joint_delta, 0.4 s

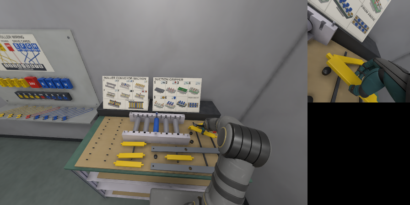R joints 21 24 2 109 -22 11 27, 523 -166 97, 0 1 -100, 90 -44 0, 25, tips 13 21 104, 18 58 105, 3 59 105. Torso joints 578. Base. Camera 27 164 715, 80 5 -60, 6 -100 0

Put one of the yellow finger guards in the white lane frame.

R203506289451394652879485t501515496i499489497m500495498 B500500500
